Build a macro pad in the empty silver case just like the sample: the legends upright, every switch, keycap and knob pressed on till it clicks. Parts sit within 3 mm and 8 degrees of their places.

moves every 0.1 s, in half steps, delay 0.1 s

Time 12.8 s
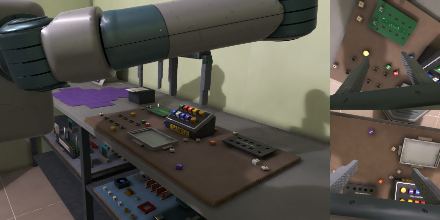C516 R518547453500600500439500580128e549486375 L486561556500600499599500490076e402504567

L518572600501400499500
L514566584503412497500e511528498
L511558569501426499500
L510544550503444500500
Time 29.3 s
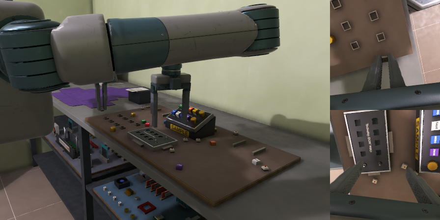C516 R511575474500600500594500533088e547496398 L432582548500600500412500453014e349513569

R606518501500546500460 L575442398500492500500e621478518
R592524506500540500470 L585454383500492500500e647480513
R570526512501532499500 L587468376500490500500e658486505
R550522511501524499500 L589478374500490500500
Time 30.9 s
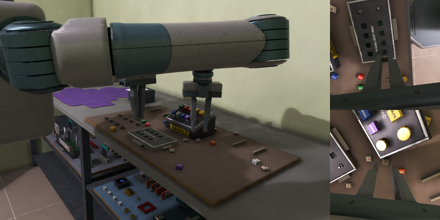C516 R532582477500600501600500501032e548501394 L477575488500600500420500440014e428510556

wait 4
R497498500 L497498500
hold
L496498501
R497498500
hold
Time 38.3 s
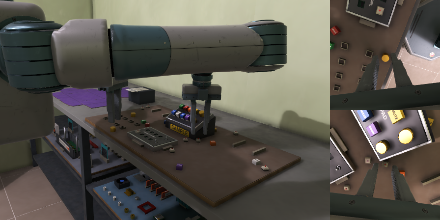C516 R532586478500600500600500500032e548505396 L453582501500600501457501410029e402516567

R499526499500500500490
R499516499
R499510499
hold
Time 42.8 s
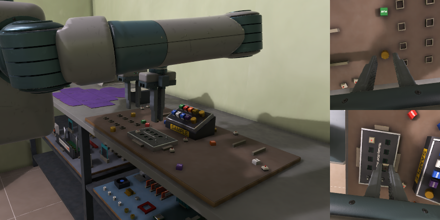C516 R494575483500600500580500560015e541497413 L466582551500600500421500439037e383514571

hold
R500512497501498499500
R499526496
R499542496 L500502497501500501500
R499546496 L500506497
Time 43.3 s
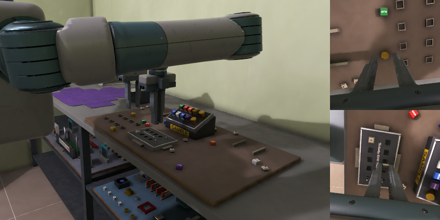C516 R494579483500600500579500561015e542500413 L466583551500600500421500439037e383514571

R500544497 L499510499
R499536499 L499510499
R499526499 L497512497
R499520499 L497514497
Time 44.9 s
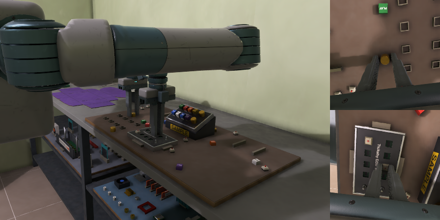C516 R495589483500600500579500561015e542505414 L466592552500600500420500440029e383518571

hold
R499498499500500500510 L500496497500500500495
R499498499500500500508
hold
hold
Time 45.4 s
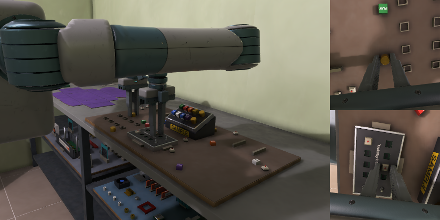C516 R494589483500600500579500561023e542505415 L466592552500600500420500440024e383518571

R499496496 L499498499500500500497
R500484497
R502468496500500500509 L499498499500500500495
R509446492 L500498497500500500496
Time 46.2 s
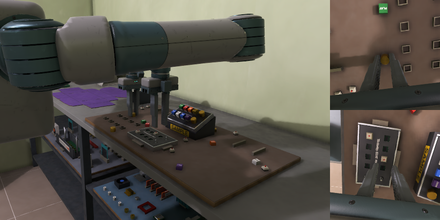C516 R500576481500600500580500559032e544497407 L466591552500600500420500440020e383517571

R631448493500518500500 L510428464
R639468501500518500500 L521422430
R643484509500520500500e507502478 L531422400e567464491
R644498516500520500500e503506489 L538434374e589466485
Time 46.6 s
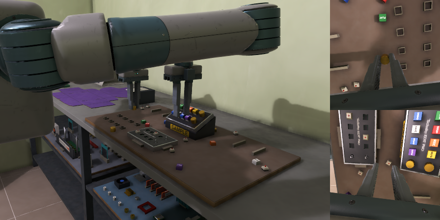C516 R522568481500600500586500551032e547495399 L468579544500600500420500439020e389512570

R642508523501520499500 L542448362
R640518533501520499500 L543462356
R635528539500520497500 L544472355
R625538546500518497500 L546480354
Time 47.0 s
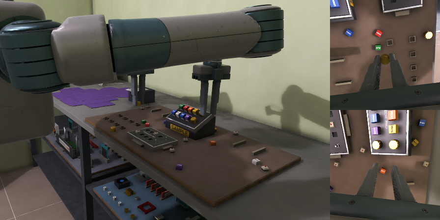C516 R546569485498600500592501540032e546497401 L476571522500600501420500440020e407508566

R612544547502518496500 L544486352e622488447
R592546549502514496500 L546492351
R573544545502512496500 L544496352
R550534538500510497500 L543500356
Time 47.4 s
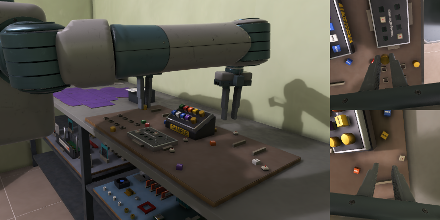C516 R565577493498600500595501531032e542504413 L484569497500600500420500440020e428506556

R534528529500508497500 L539502365
R519518521 L534506383
R509512513 L529508401
L521508425
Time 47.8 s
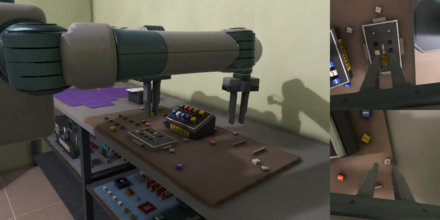C516 R572581498499600500596501527032e539507420 L491569475499600500420500440020e445506543

R500502503500502497500 L516506446
L509504465
R497498500 L505502479
L501500489
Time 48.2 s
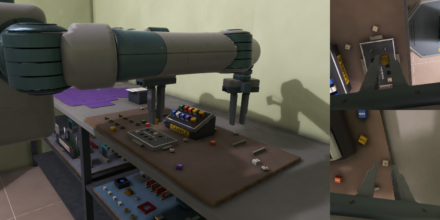C516 R572582499500600500597500526032e539507420 L494571466500600500420500440020e450507538

hold
hold
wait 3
R496498498 L496498501
hold
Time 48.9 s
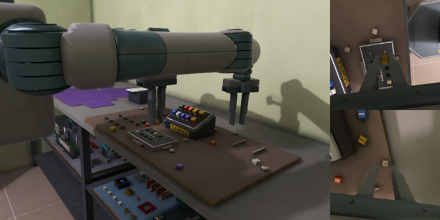C516 R572582499500600500597500526032e539507420 L494571465500600500420500440020e451507537

hold
hold
R497498500 L499516499
R497500500 L499534499
R497504500500498500500 L499552499
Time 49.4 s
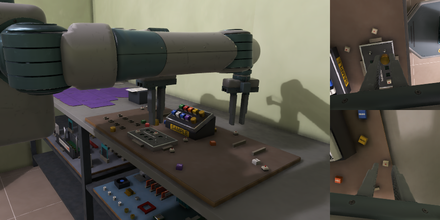C516 R572582499500600500597500526032e539507420 L494572465500600500420500440020e451509537

R497506500 L500556500501498499500
R497508500 L499550499
R497510500500498500500 L497540500
R497512500 L497528500
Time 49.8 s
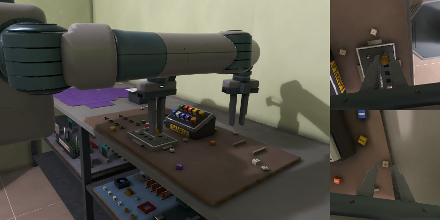C516 R572583499500600500596500527032e539508421 L494582465500600500421500439020e451514537

R497514500 L497522500
R497516500501498499500 L497518500
R499518499 L499518499
R499516499 L499518499e499510499
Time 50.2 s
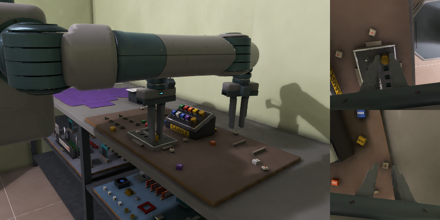C516 R572586499500600500596500528032e539510421 L494586465500600501421500439020e450517537

R499516499500500500500 L499520499e499510499
R497514500 L497524500
R497516500 L497528500
R499512499 L497520500
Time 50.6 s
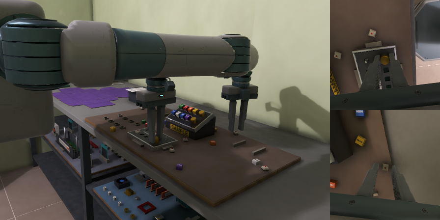C516 R572589499500600500596500528032e538511421 L494587465501600501421501439021e450517537

R499510499500500500490 L497508500
R499506499 L497500500
R499504499 L497494500
hold
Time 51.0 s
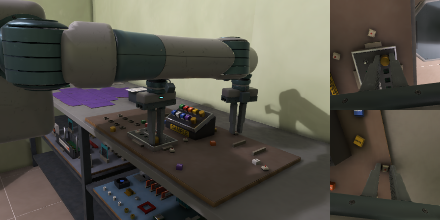C516 R572591499500600500596500528022e538512421 L494588465500600500421500439020e450518537

hold
hold
hold
hold
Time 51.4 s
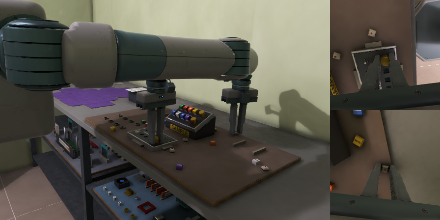C516 R572591499500600500596500528022e538512421 L494588465500600500421500439020e450517537

R496498498500500500497 L499496499500500500510
L499496499500500500509
R496498498500500500496 L497494500
R499498499 L497484500
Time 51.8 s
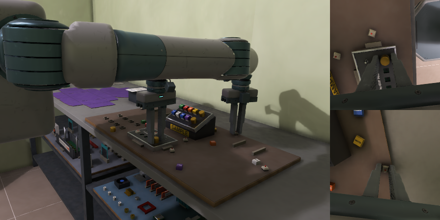C516 R572591499500600500596500528016e538512421 L494587465500600500421500439029e450517537

R499498499500500500495 L497468503
L495450521500498500500
R496494498500500500492 L491440546500492500500
R496482498500500500493 L493442587500476500500
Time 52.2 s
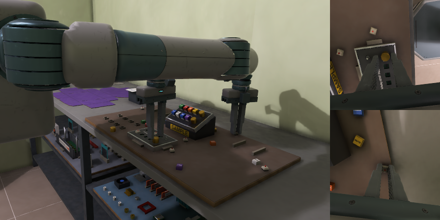C516 R572591499500600500596500528015e538512421 L494581468500600500422500438029e448513539

R494466497500500500493 L495454620500462500500
R485446484 L503468640500452500500
R471434467500498500500 L507480648500448500496
R445430448500492500500 L512492645500448500500e425492554
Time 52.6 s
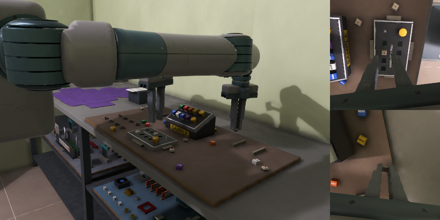C516 R570584497500600500596500528015e540508417 L494575490500600500439500420025e435509551

R417436435500486500500 L517500641500450500500
R389446431499482501500 L521508637501452499500
R372458433499480501500 L524516632501454499500
R359472439498480504500 L525524617503458500500
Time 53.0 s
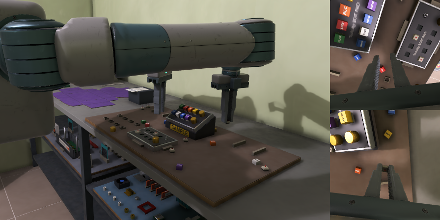C516 R554575487502600501593498537015e546500401 L497575514500600500465500406025e425509558

R353482447498480504500e509478462 L526528598503462500500
R348490454498478504500e504484480 L526530571503470500500
R346496461499478501500 L523528544501478499500
R349500470499478501500 L519522521501486499500
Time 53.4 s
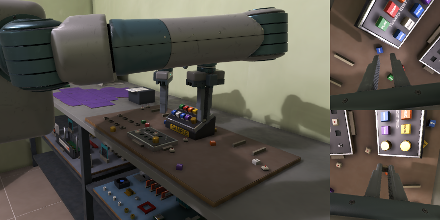C516 R529572479501600501588499548015e548497396 L502581528499600500484500401025e423512559

R354506481499480501500 L514514509501492499500
R370508493497482503500 L507508502
R388512501499486501500
R413510508500488503500
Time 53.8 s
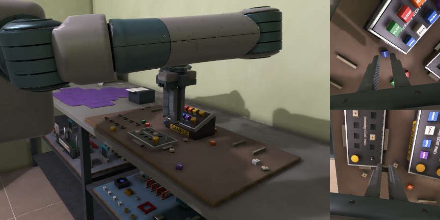C516 R507574477501600500582499557015e546497402 L504583529500600500487500401025e424513558

R436508509
R457504509500494503500
R473502506
R486500502
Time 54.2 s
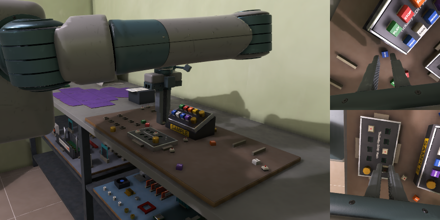C516 R498575479500600500580500560015e544498408 L504583529500600500487500401025e424513558

hold
hold
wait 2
R499514499 L499500499
R499528499
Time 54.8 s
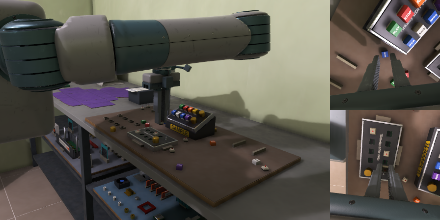C516 R498575479500600500580500561015e544498408 L504583529500600500487500401025e424513558

R499542499 L499504499500498500500
R499546499 L500506497
R497544497 L500510497500496500500
R499536499501500499500 L500512497
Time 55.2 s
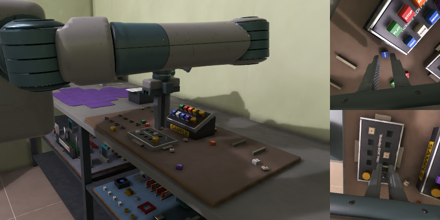C516 R498582479500600500580501561015e544503409 L504584529500600500488500401025e424514558

R499526499 L499512499
R499520499e498508504 L499514499
R499516499 L499516499
R500514497 L499516499
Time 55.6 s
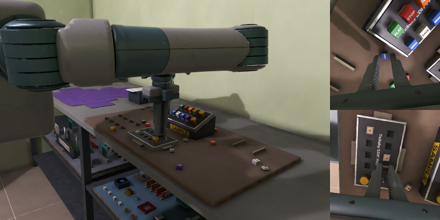C516 R498587479500600500580500561015e544505409 L504587529500600500489500401025e424516558

R499516499 L499516499
R499522499 L500518500
R499522499 L500518500500498500500
R499522499 L499514499
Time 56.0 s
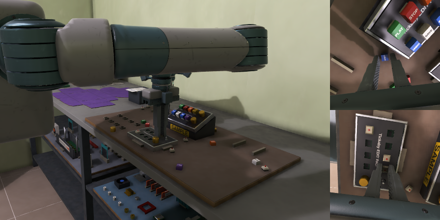C516 R498588479500600500580500561015e544505409 L504590529500600500489500401025e424518558

R499516499 L499512499
R499510499 L500510500
R499504499 L500508500
R499500499
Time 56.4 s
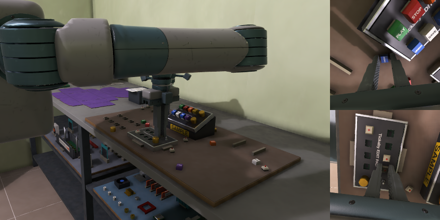C516 R498589479500600500580500561015e544506409 L504592529500600500490500400025e424519557

R499498499 L499500499
hold
hold
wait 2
L500498497
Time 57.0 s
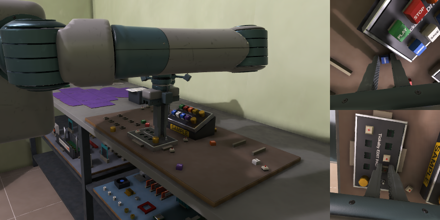C516 R498589479500600500580500561015e544505409 L504592529500600500490500401025e424519558

hold
hold
R499498499500500500510 L499498499500500500496
R499498499500500500508
hold
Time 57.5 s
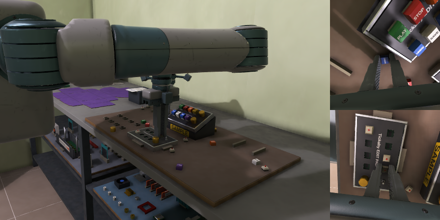C516 R498588479500600500580500561024e544505409 L504592529500600500490500401021e424519557

L499498496
R499492499 L499498496500500500496
R499478499
R502464487500502500509 L499498499500500500495
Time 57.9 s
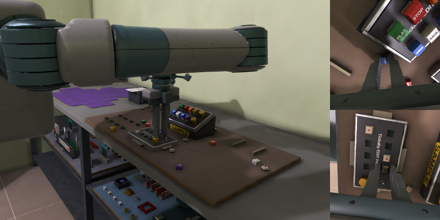C516 R498587479500600500580500561023e544505409 L504592529500600500490500401018e424519557

R510452472500510500500
R520458447500524500500 L497490500501500499491
R531472421500542500500 L496476498501500499491
R537490407500552500500 L488456495500504500491e493470507
